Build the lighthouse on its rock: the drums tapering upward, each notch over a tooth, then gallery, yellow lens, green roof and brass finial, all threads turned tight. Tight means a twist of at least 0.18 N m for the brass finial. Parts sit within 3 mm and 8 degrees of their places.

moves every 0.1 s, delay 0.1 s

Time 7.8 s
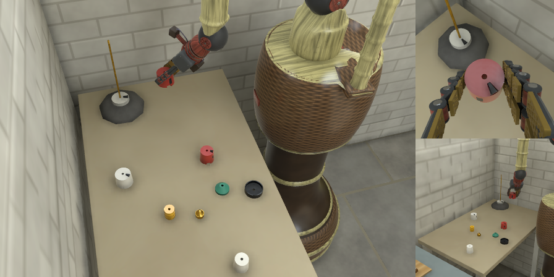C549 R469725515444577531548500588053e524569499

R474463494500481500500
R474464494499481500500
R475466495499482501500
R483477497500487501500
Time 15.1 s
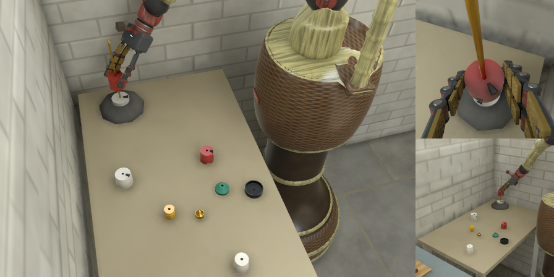C549 R428739523449576460439500579053e537613533

R501522500
R501514500
R502509500
R501503500
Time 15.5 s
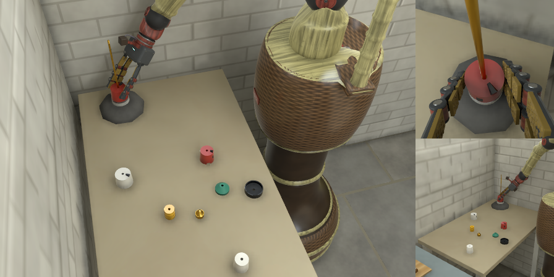C549 R428750523448576460439500579053e533620534

hold
hold
R502501500499500500515
hold
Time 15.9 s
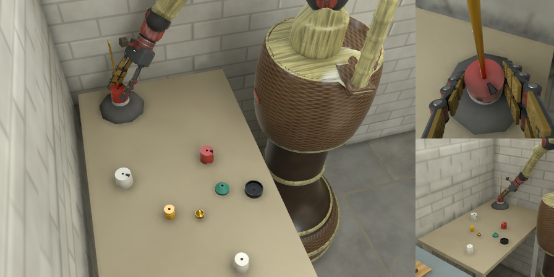C549 R428751523448576460439500579053e532621534

hold
hold
hold
hold
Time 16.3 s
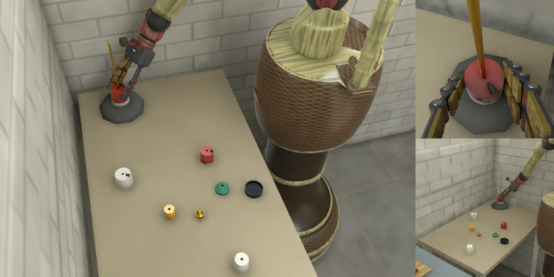C549 R428751523448575460439500579055e532621534

R501497500
hold
hold
hold
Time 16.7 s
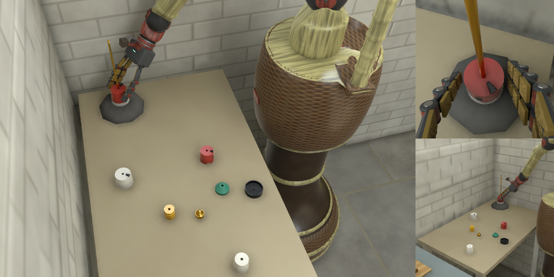C549 R428752523448575460439500579068e532621534

hold
hold
R501498499
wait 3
R508488502501504500500
R515478505502508498500
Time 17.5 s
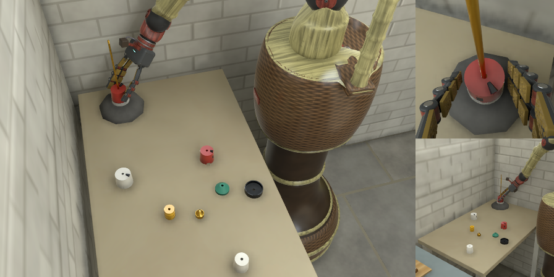C549 R428752523448575460439501579068e532621534

R523471502503511496500
R527471496504514494503
R526474487504516492500
R523478477504516491500
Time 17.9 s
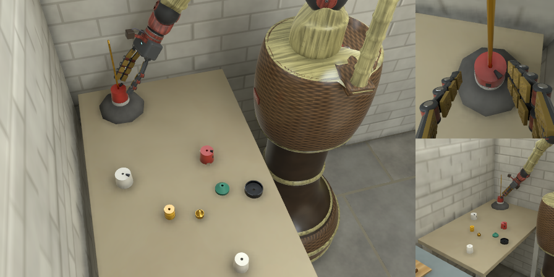C549 R437741523446579471453500588068e541608530

R518484466503516492500
R512487458502517493500
R508492452501517495500
R505496448500516498500
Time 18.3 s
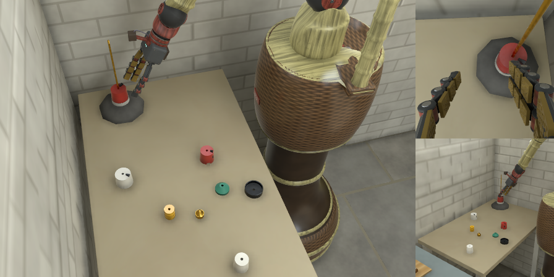C549 R444734510450586488476500597071e542592519

R504500446500515500500
R502502447500515502500
R500505448500514505500
R500507448499513506500
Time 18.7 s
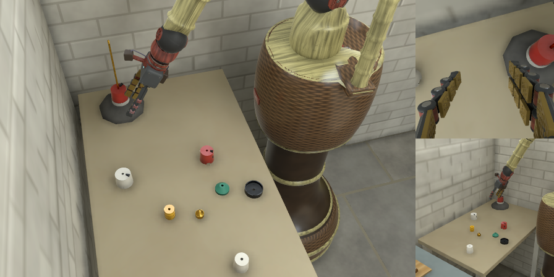C549 R445734487449586501500499600071e539590505

R500508449500513507500
R499510450500513507500
R498513450501513507500
R497513451501512508500
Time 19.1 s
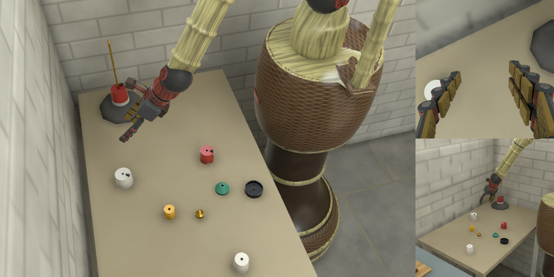C549 R444738464442581513521499598071e539600489

R498515456501510508500
R499515464501508507500
R500513474501506505500
R500509483501504503500
